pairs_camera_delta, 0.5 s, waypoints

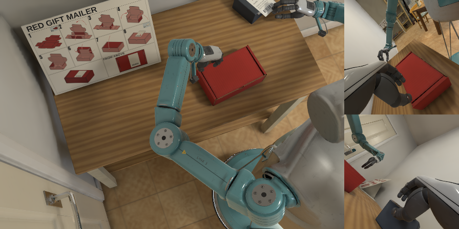R 401 -388 1457, -89 11 44, -46 -26 -85, 30, tips 15 23 124, 21 68 126, 4 69 125. L 127 -170 1333, -1 29 96, -89 44 -14, 34, tips 15 -22 124, 21 -71 125, 4 -72 125. Base. Camera 2139, 1 -29 -96

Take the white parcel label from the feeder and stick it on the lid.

R: position x=-19 y=-19 z=+6 rotation rx=+0.0 ry=+0.2 rz=+0.5 grip=-16 thumb thumb_x=+0 thumb_y=+7 thumb_z=+1 index index_x=+0 index_y=-11 index_z=+0 middle middle_x=+0 middle_y=-9 middle_z=+0 | L: position x=+0 y=+0 z=+0 grip=+1 thumb thumb_x=+0 thumb_y=+0 thumb_z=+0 index index_x=+0 index_y=+0 index_z=+0 middle middle_x=+0 middle_y=+0 middle_z=+0 | base forward=+0 left=+0 turn_left=+0.0
